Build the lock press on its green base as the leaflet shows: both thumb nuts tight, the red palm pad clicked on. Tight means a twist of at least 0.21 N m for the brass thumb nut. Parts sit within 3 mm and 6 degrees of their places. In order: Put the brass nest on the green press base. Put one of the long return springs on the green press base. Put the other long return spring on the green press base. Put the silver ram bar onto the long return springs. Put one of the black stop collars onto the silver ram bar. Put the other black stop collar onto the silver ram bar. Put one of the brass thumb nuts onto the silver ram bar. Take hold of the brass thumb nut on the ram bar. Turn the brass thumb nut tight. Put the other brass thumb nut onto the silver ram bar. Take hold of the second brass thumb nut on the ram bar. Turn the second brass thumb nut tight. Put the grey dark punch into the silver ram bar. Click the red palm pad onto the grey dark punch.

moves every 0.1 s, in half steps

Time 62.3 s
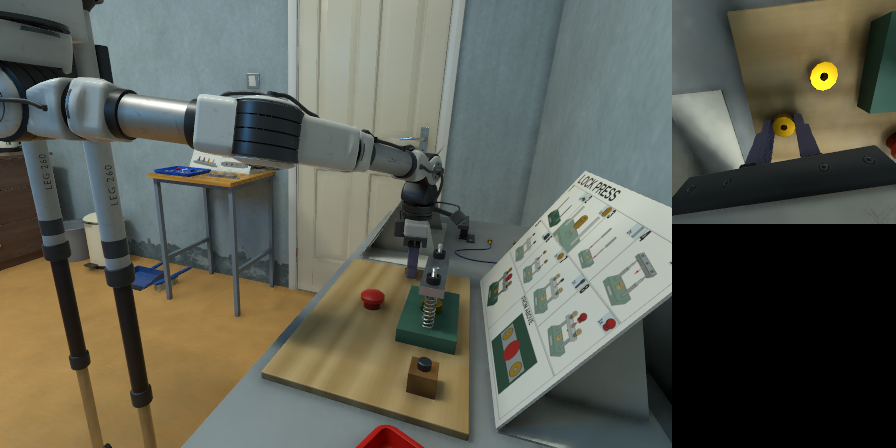C518 R542589434500600500480499402028e476511375

R500482500500498500500
R500460498500494500500
R500432490500486500500e499460482
R501414478500476500500
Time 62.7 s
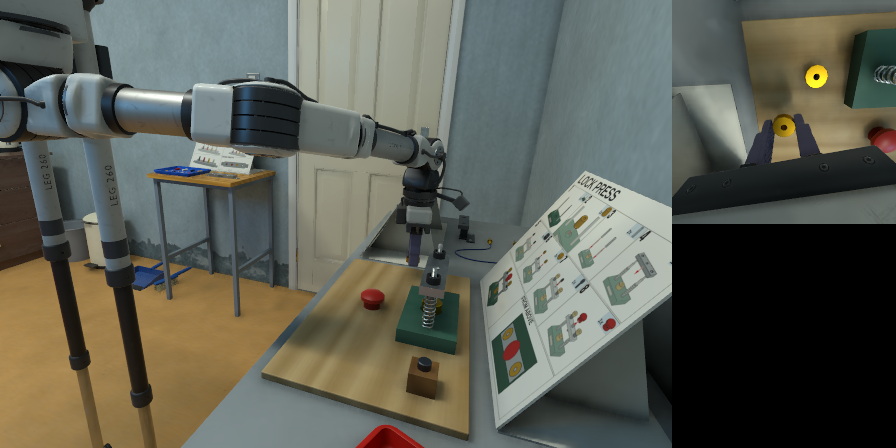C518 R542582433500600500485500401028e476507373

R505404458500468502500
R508406438500462502500e489452456
R508416420500458502500e484454445
R509428408500458500500e482460441
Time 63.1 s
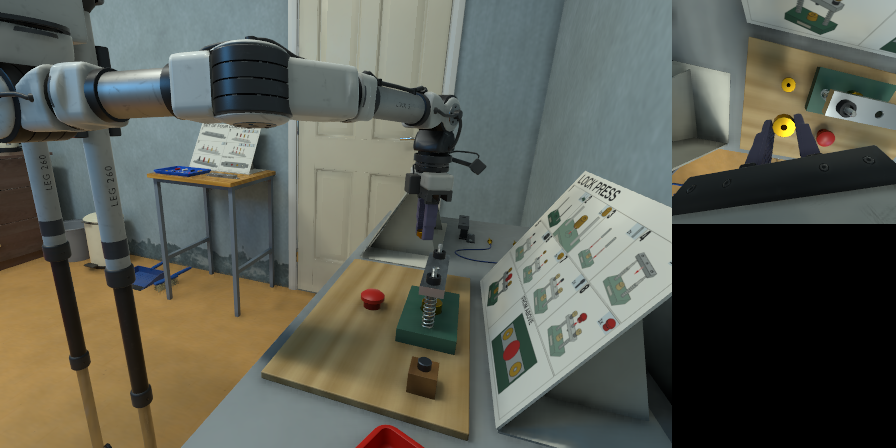C518 R544562421500600500511500401028e474497364

R511448406500464500500
R511466414500470500500
R508486432500480500500
R505496452500488500500
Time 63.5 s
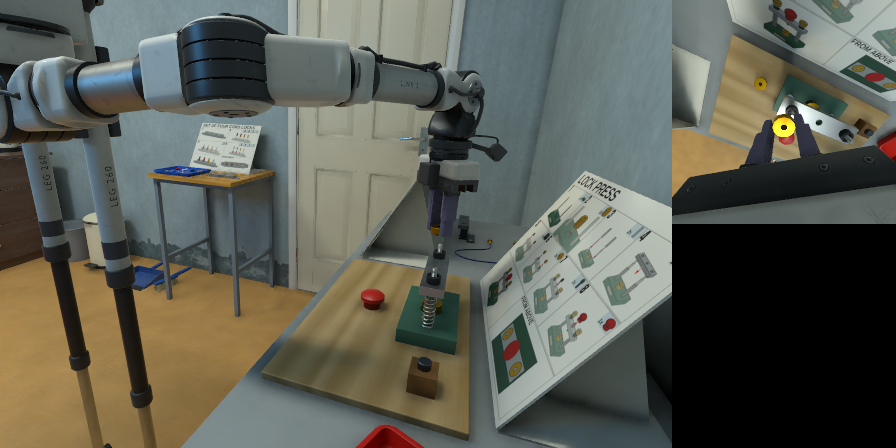C518 R546554403500600500533500406028e470493353

R503502476
hold
hold
hold
R502506500
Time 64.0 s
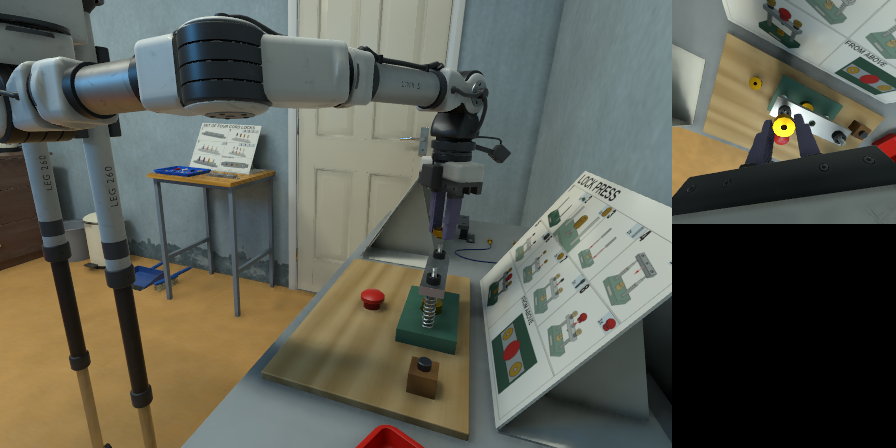C518 R546555400500600500535500406028e470494352

R502514500498500500500
R502516500
R500512500
R500510500
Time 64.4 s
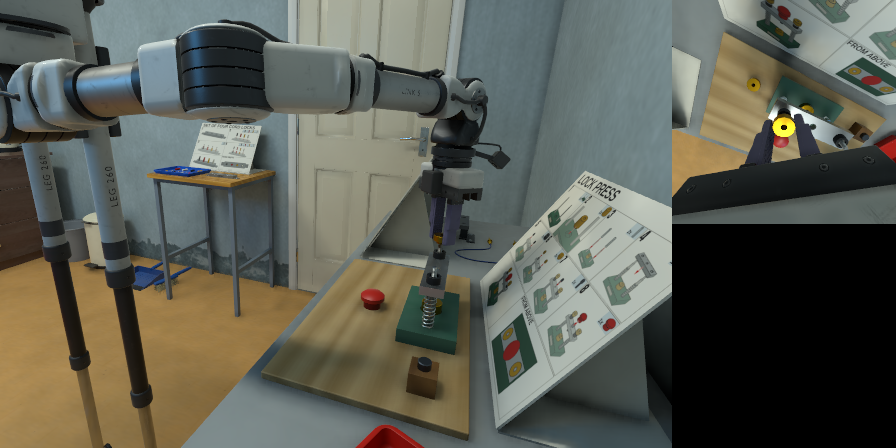C518 R547557400500600499535499406028e470495352

R500510500e500500500
R500512500e502498502
R500510500
R500506500
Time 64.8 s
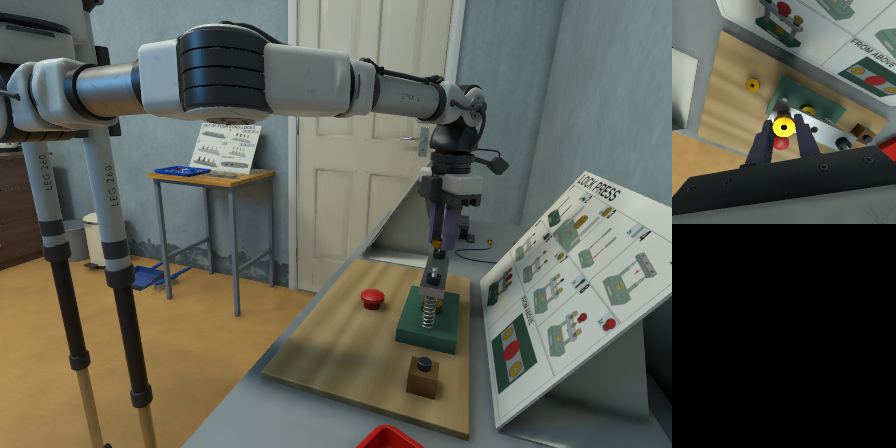C518 R547560400499600499535499406028e470495352

hold
hold
R500502500500548500500
R500502500500596500500e500494502
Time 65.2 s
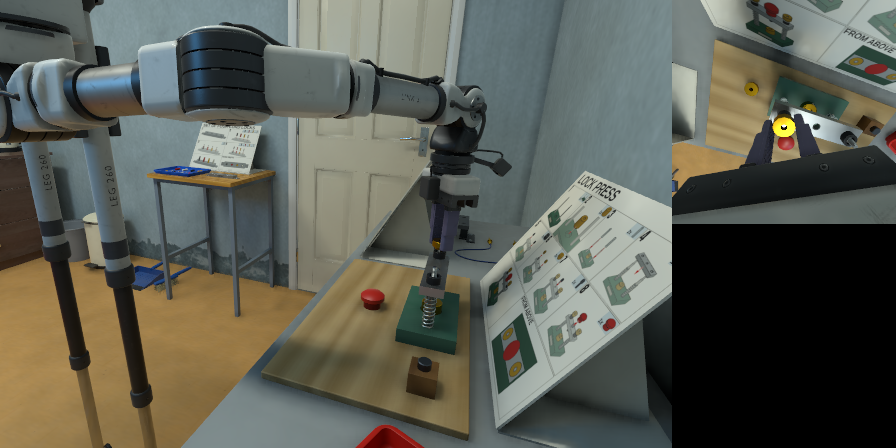C518 R547560400499600499523499403028e470496352

R500502500500618500500
R500502500500620500500
R500502500500620500500e502496502
R500502500500620500500
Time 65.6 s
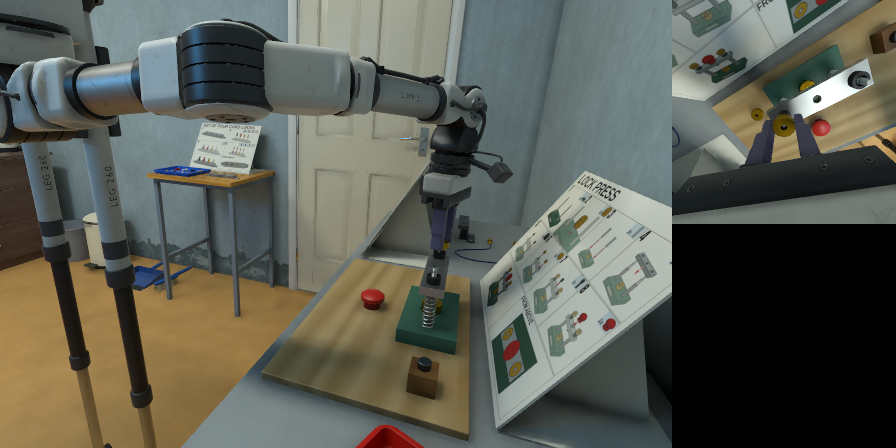C518 R547560400499600499433499426028e470495352

R500502500500620500500e500488502
R500502500500622500500
R500502500500622500500e502490504
R502502500500620500500
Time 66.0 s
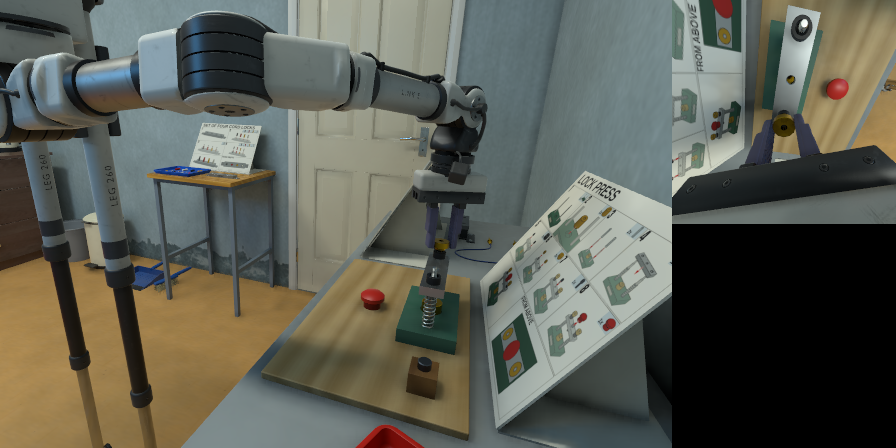C518 R547560400499600500400499504028e470493353

R502502500498620500500e498490504
R502502500500620500500
R502502500500620500500e500488504
R502502500498622500500
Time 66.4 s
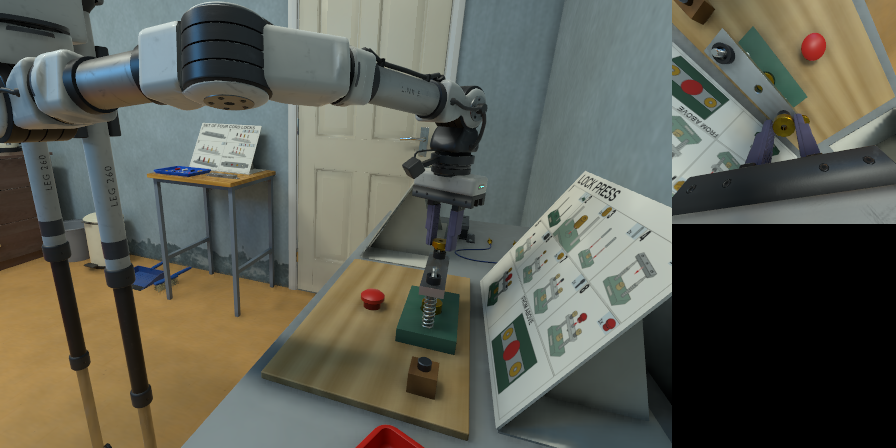C518 R547560400499600500438500579028e470491353

R502502500500622500500e500488504
R502502500500620498500
R502502500498620498500e500484506
R502500500500620500500
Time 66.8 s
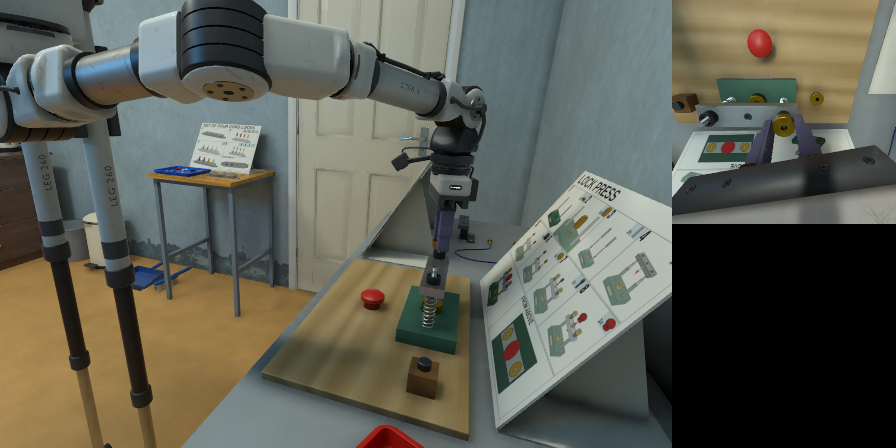C518 R547560400499600499521501598028e470488354

R502500500500620500500e500486506
R502500500500622500500
R502500500500622498500e502486506
R502500500498620500500
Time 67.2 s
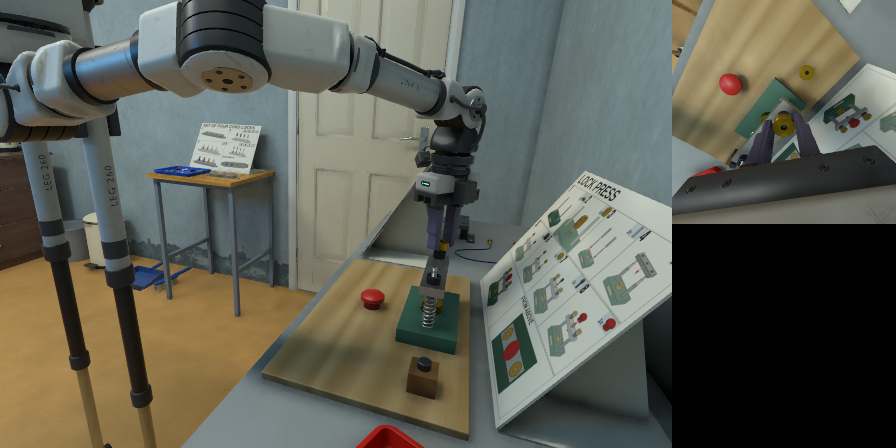C518 R546560400499600500588501547028e470486355

R502500500500620500500e500482510
R502500500500612500510
R502500500498572500508
R502500500500528498500
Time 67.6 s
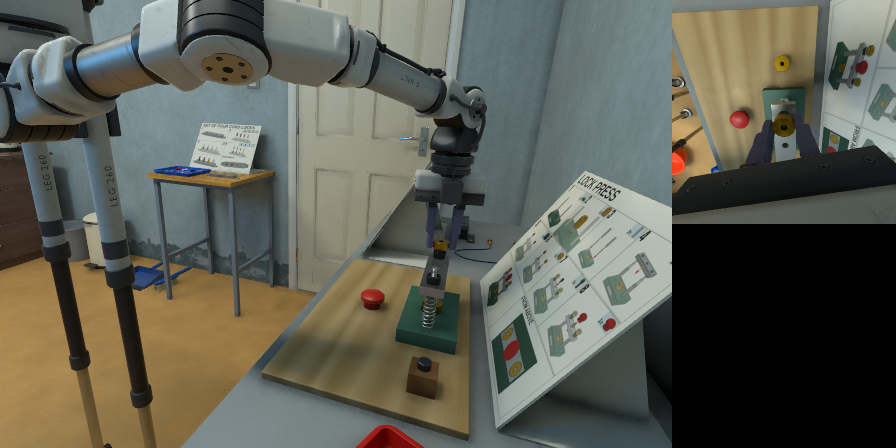C518 R546560400499600499599501484028e470483356

hold
R502500500500500500500
hold
R500500500500492500500
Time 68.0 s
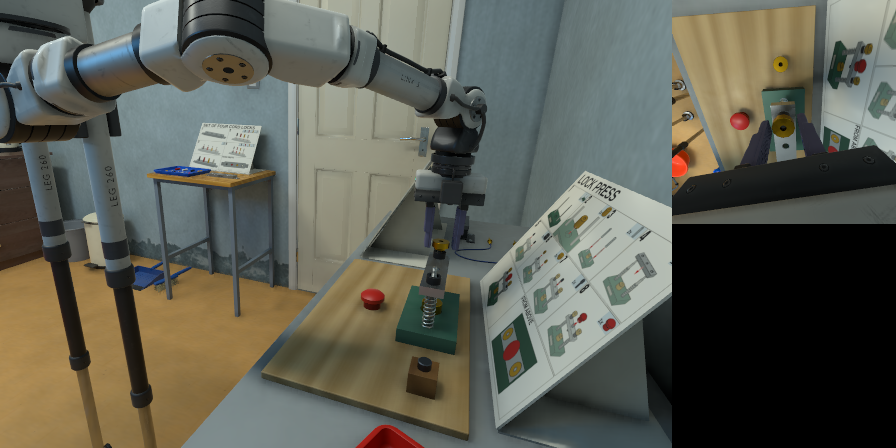C518 R547560401499600500599501483036e470483356

R500500500500450500500
R500500500500406500500e500508496
R500502500500384500500
R500500500500380500500e500512494
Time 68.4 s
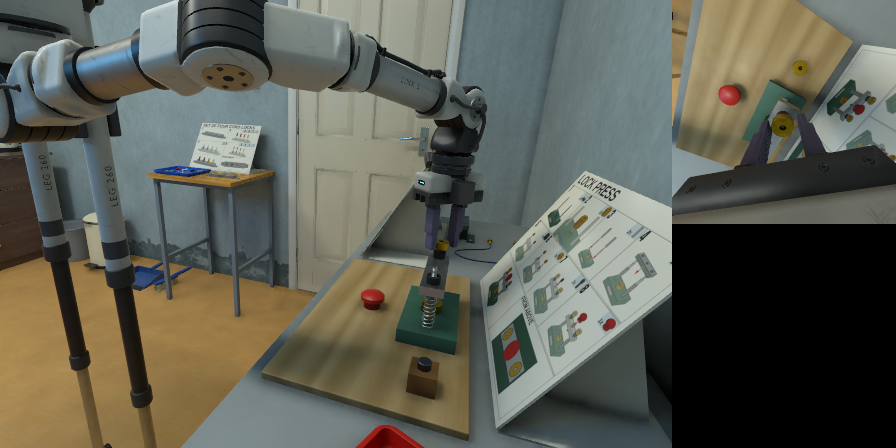C518 R547560400499600500588501548036e470485355

R498502500500380500500
R500500500500380500500e500510496
R500502500500380500500
R500500500500380500500e502510498
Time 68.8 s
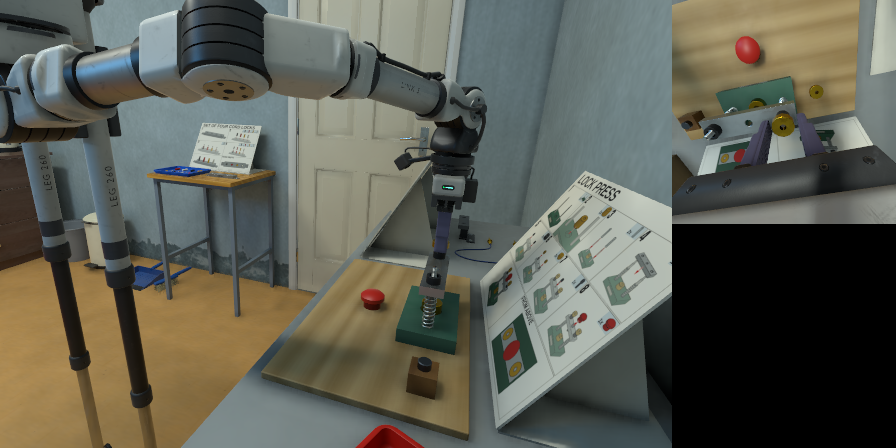C518 R547560401499600500520500598036e470488354

R498500500500380500500
R500498500500380500500e500512496
R500502500500380500500e504512500
R500500500498380500500
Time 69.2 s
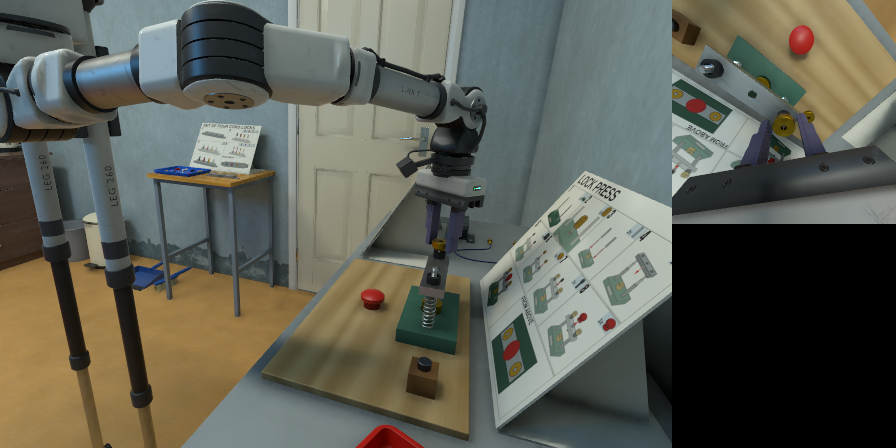C518 R547560400499600500438500578036e470491353

R500500500498378500500e500510498
R500500500500378500500e500506498
R500502500500380500500
R500502500500380500500e500506498
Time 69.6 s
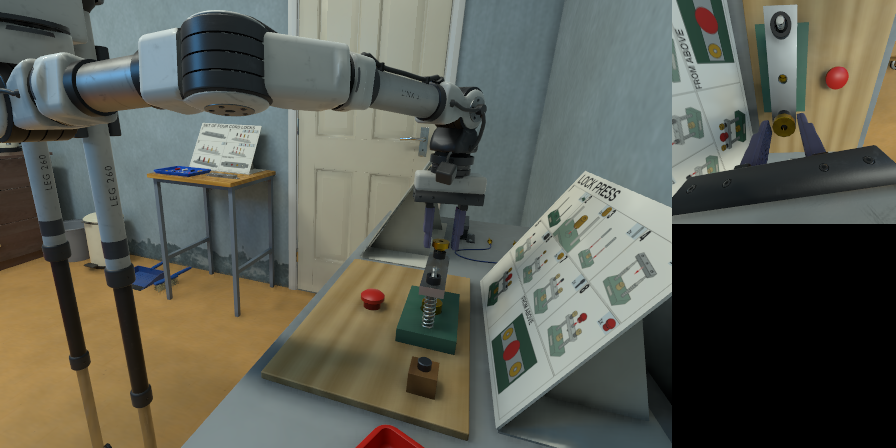C518 R547560400499600499400499503036e470493353

R500500500500380500500
R500498500500380500500e502506500
R500500500500380500500
R500500500500380500500e502508500
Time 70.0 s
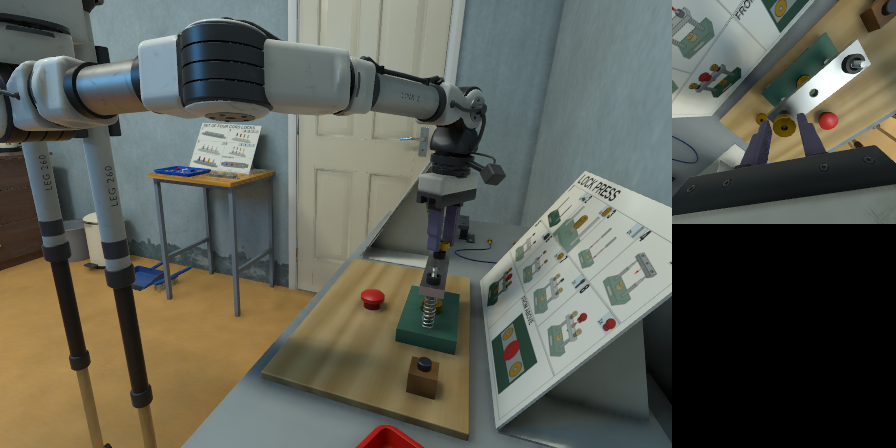C518 R547560401499600500434499425036e470494352

R500500500500380500500
R500500500500380500500e500502500
R500502500500380500500
R500500500500386500487e500500500
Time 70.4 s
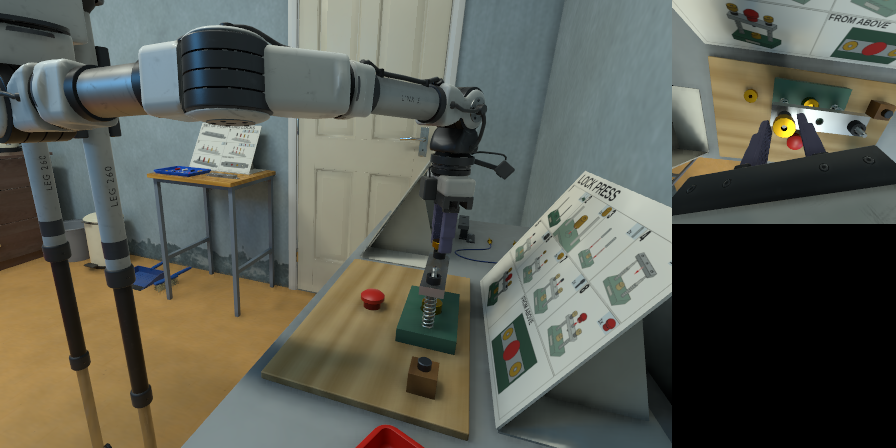C518 R547560401499600500514500401036e470496352

R500500500500426500500
hold
R500500500500496500500
hold
R500500500500500500493
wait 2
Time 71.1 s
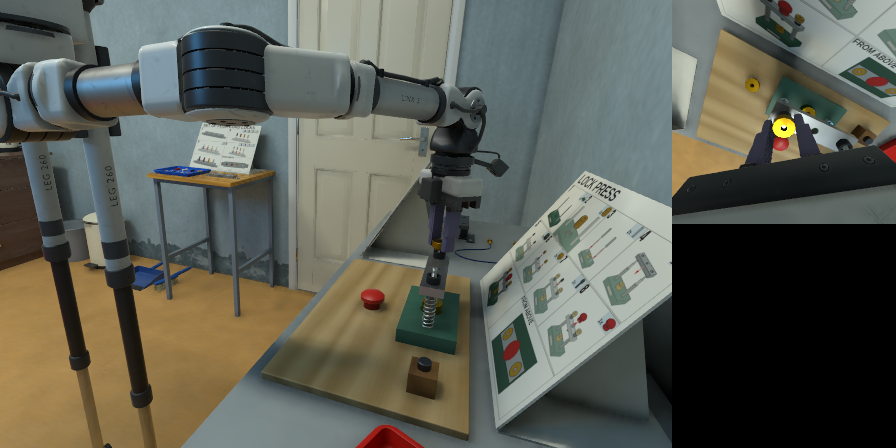C518 R547560400499600499536500407028e470496352

R500500500500550500500
R500500500500598500504
R500500500500618500500e500492502
R500500500500620500500
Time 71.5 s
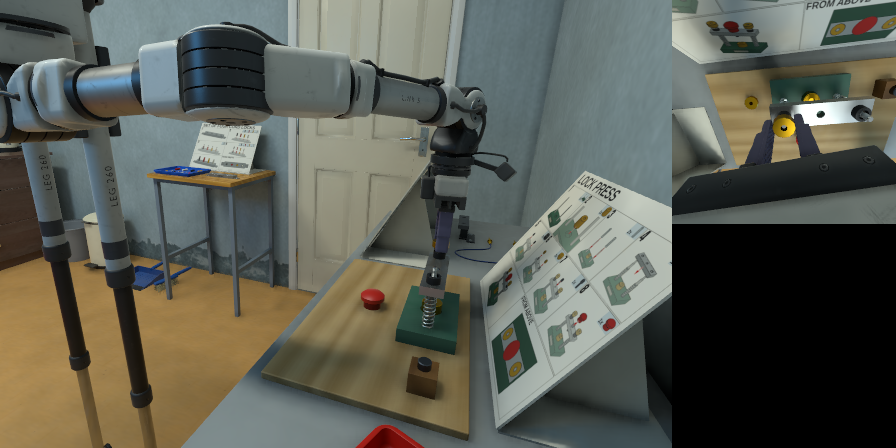C518 R547560400499600499471499404028e470495352

R500500500500620500500e500490502
R500500500500620500500
R500500500500620500500e500488502
R500500500500622500500
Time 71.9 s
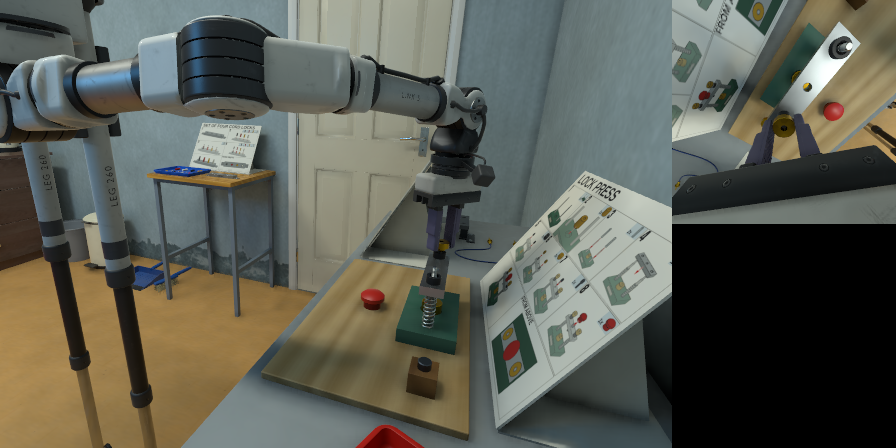C518 R547560400499600500408499461028e470494353

R500500500498622500500
R500500500500620500500e502490504
R500500500500620500500
R502500500498620500500
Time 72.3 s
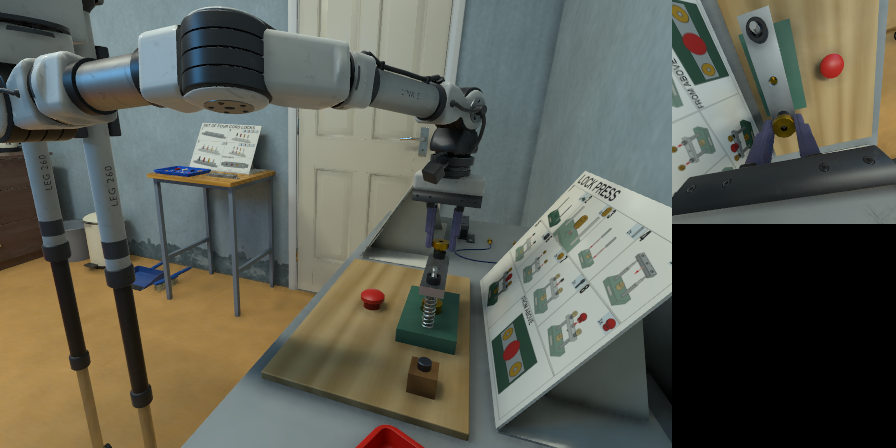C518 R547560400499600500411499546028e470492353

R502500500500620500500e500490504
R502500500500620500500
R502500500500622498500e500488502
R502500500500622498500
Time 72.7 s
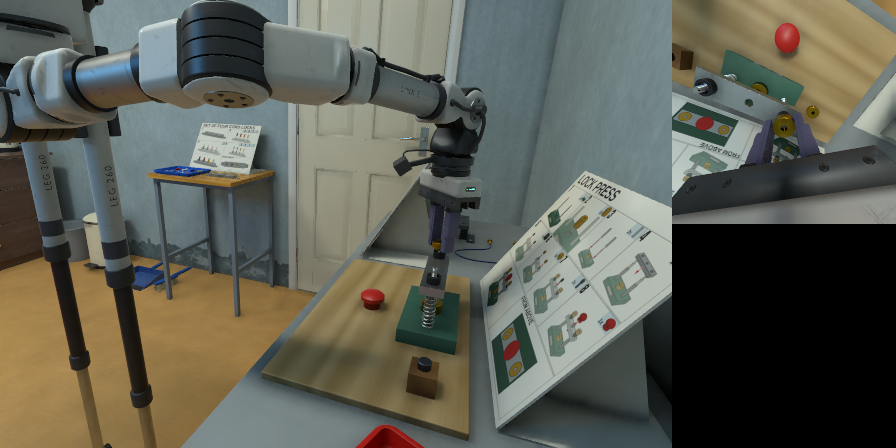C518 R547561400499600500467500594028e470490353

R502500500500620500500e500486506
R502500500500620500500
R502500500498622500500e498486506
R502500500498622500500
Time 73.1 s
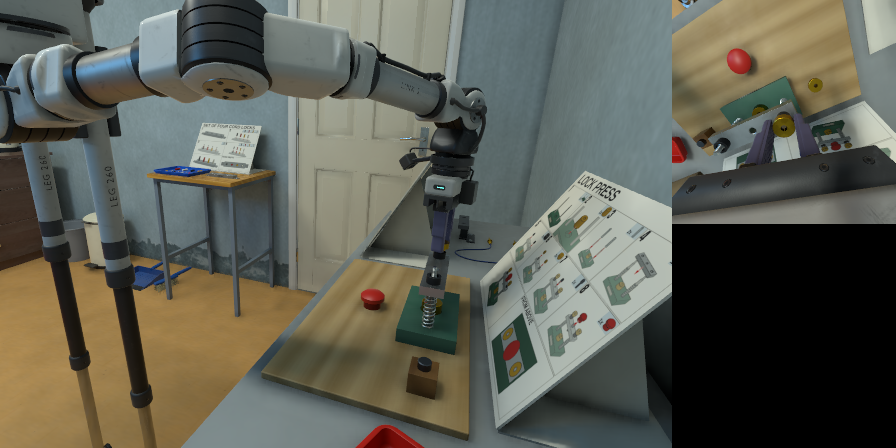C518 R546561400499600500561501580028e470488354

R502500500498620500500e498482508
R502498500498620500500
R502498500498620500500e500484510
R502498500500612500510
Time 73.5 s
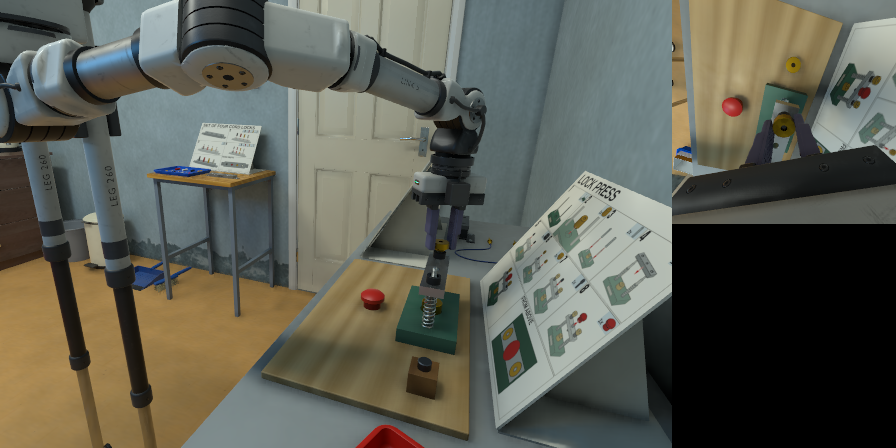C518 R547561400499600499600501506028e470485356

R502498500500572498508
R502498500500528500500
R502498500500506500500
R500502500500492500500e500494504
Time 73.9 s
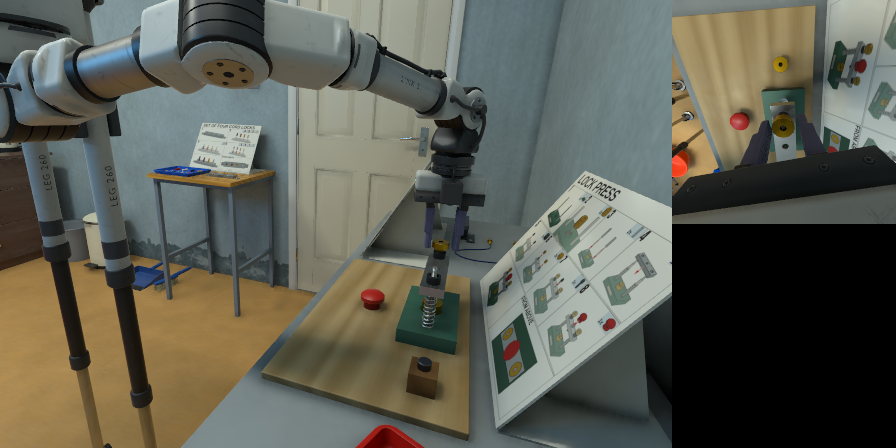C518 R547561401499600500599501484036e470484356

R500500500500450500500e500500500
R498500500500406500500
R500500500500386500500e500516492
R500502500500380500500
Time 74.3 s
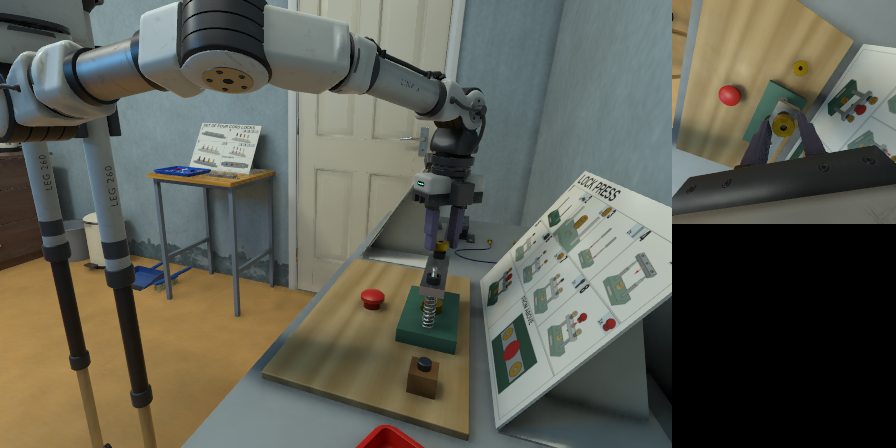C518 R547561400499600500593501538036e470486355

R500500500500380500500e500510496
R500500500500380500500
R500500500500380500500e502510498
R500502500500380500500
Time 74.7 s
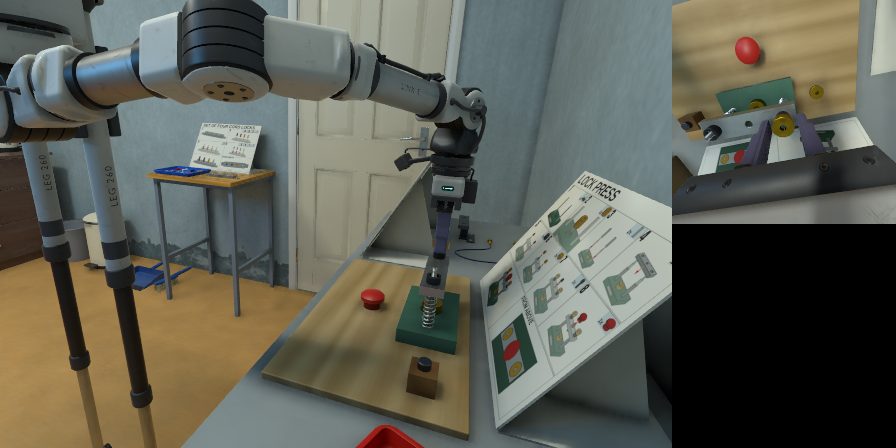C518 R547561401499600500520500598036e470488354

R500500498500380500500e500510496
R500500500500378500500
R500500500498378500500e500508498
R500500500498380500500
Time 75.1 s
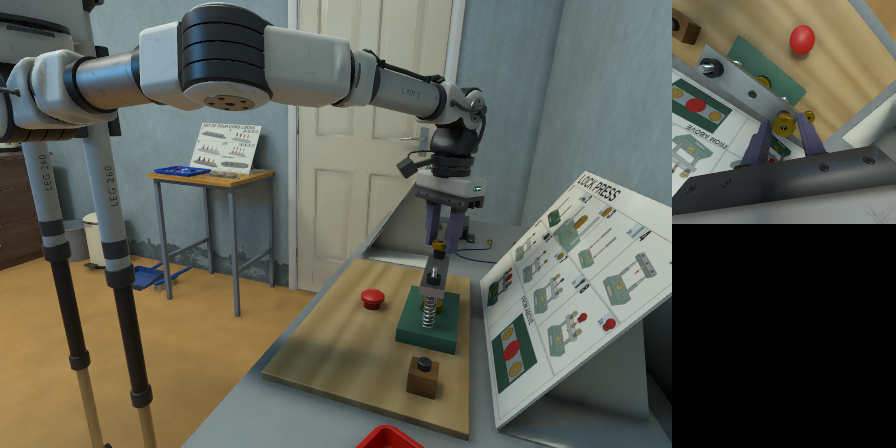C518 R547561400499600499438500578036e470491353

R500500500500380500500e500506498
R500502500500380500500
R500500500500380500500e500506498
R498500500500380502500
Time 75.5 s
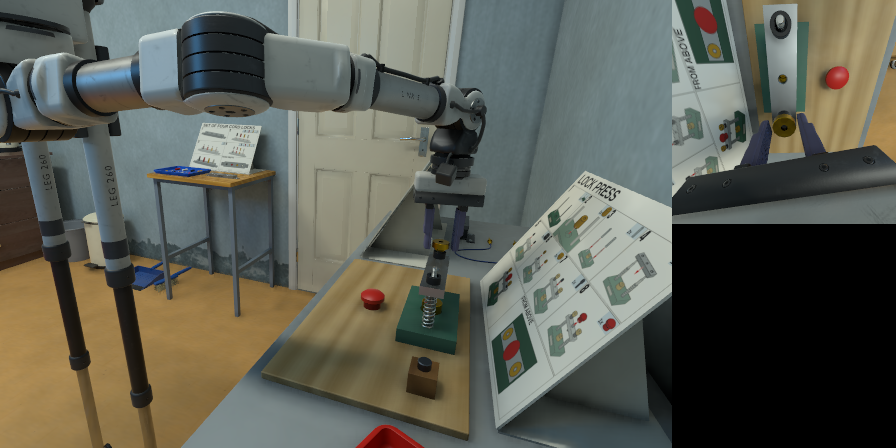C518 R547561400499600499400499503036e470493353

R500500500500380500500e500508498
R500502500500380500500
R500500500500378500500e500502500
R500500500500378500500
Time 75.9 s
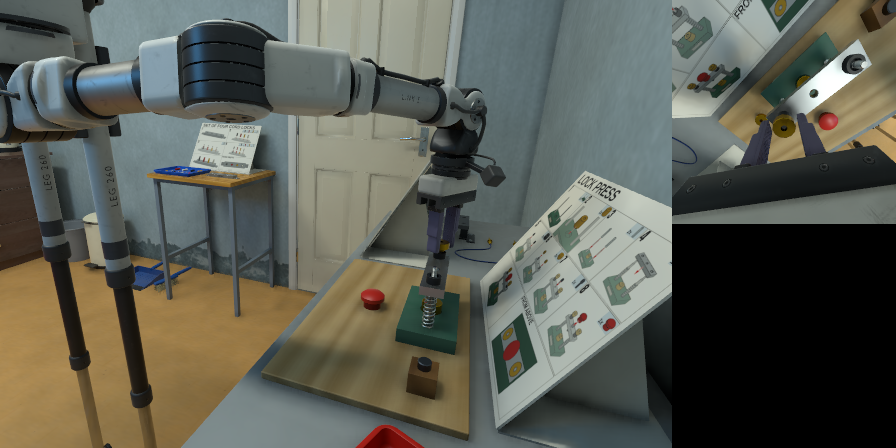C518 R547561400499600499426499433036e470495353

R500498500500380500500e502506500
R500500500500380500500
R500500500500380500500e502506500
R500502500500388500487
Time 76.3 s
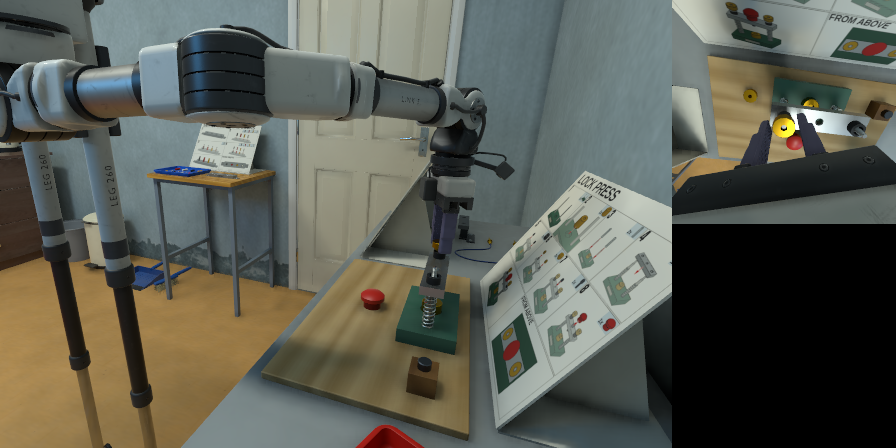C518 R547561400499600499514499401036e470496352

R500500500500428500500
R500500500500472500500
R500500500
Re500490502
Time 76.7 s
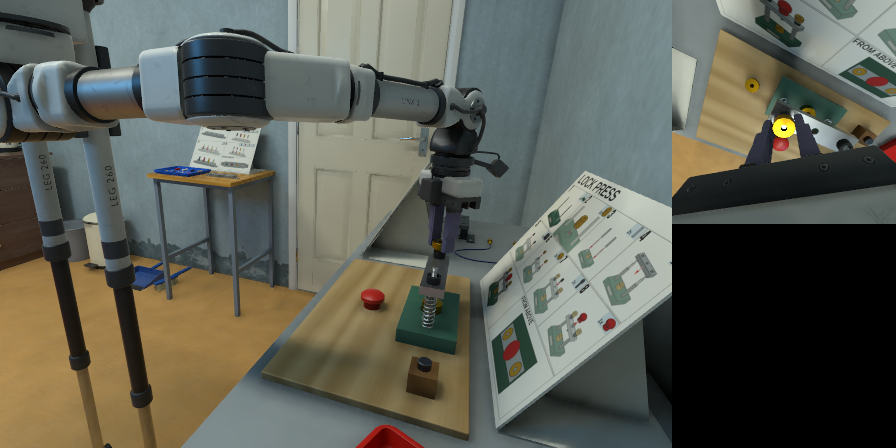C518 R547561400499600499535500406028e470497352

hold
R500500500500500500493
hold
hold
R500500500500548500500
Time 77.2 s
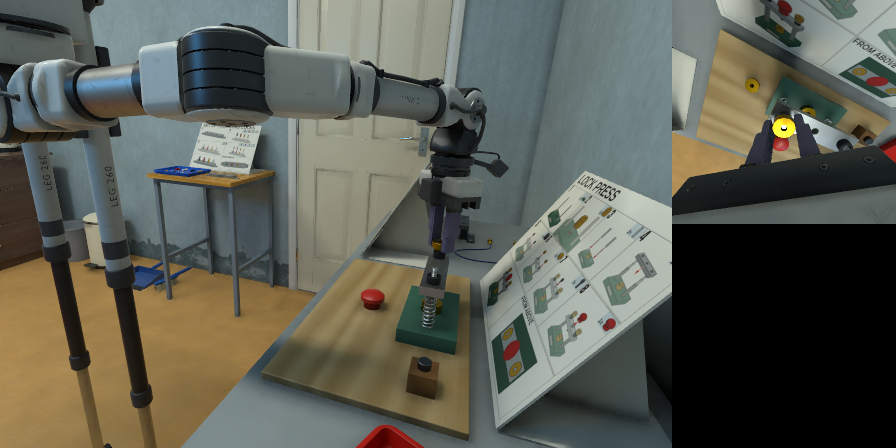C518 R547561400499600499535500406028e470496352

R500500500500596500500
R500500500500620500500e500492502
R500500500500620500500
R500500500500620500500e500490502
